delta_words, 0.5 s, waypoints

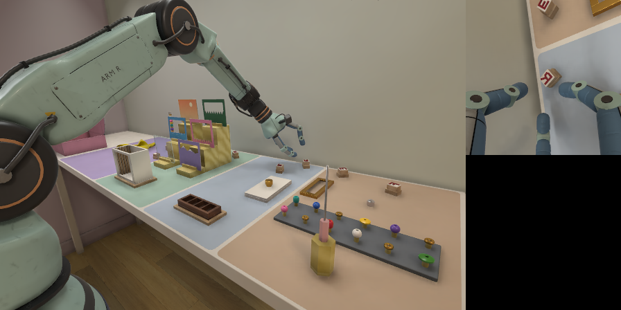R 204 231 805, 66 76 0, -76 66 -1, 44, tips 0 -30 146, 26 15 147, -26 15 146. Base. Camera 301, -2 29 96, 100 6 0

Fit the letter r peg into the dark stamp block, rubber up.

R right 3 down 7 away 2 tipaway 2 cw 6 tipleft 1t500501500i499499500m501499500
